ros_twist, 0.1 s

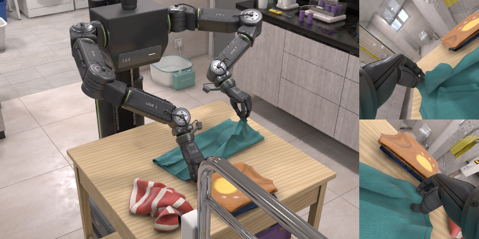R 638 -71 834, 4 0 -100, 100 -5 4, 33, tips 13 18 104, 18 63 105, 3 63 105, -10 63 102, -24 64 92. L 543 198 929, 34 6 -94, -93 -16 -34, 0, tips 12 -36 104, 18 -46 106, 3 -43 105, -10 -39 102, -23 -41 91. Base. Camera 1663 -795 1776, -73 47 -50, 54 84 -1

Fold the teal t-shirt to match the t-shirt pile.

right_twist: {linear: {x: -0.002, y: 0.005, z: -0.002}, angular: {x: 0.00, y: 0.00, z: 0.00}}
right_gripper: {position: 0.028}
right_thumb: {thumb_x: -0.001, thumb_y: 0.076, thumb_z: -0.008}
right_index: {index_x: 0.000, index_y: 0.000, index_z: 0.000}
right_middle: {middle_x: 0.000, middle_y: 0.012, middle_z: 0.000}
right_ring: {ring_x: 0.000, ring_y: -0.039, ring_z: 0.000}
right_little: {little_x: 0.000, little_y: -0.030, little_z: 0.000}
left_twist: {linear: {x: 0.000, y: 0.000, z: 0.000}, angular: {x: 0.00, y: 0.00, z: 0.00}}
left_gripper: {position: 0.000}
left_thumb: {thumb_x: 0.000, thumb_y: 0.000, thumb_z: 0.000}
left_index: {index_x: 0.000, index_y: 0.000, index_z: 0.000}
left_middle: {middle_x: 0.000, middle_y: 0.000, middle_z: 0.000}
left_ring: {ring_x: 0.000, ring_y: 0.000, ring_z: 0.000}
left_little: {little_x: 0.000, little_y: 0.000, little_z: 0.000}
cmd_vel: {linear: {x: 0.000, y: 0.000}, angular: {z: 0.00}}
